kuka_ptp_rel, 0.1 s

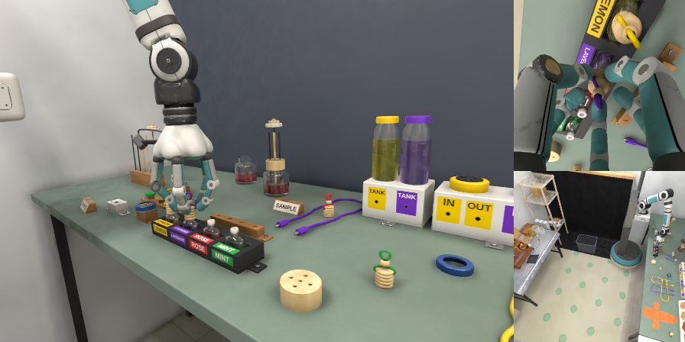R joints 46 36 124 2 20 -16, 355 -288 78, 0 0 -100, 86 -52 0, 32, tips 0 -24 146, 22 -7 147, 14 19 147, -14 19 147, -23 -7 146. Torso joints 764. Base. Camera 50 -743 249, 72 66 -21, 66 -75 -5

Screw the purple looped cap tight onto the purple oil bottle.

PTP_REL {A1 -0.01, A2 0.01, A3 -0.02, A4 -0.01, A5 -0.02, A6 -11.35}
GRIP(31.3)
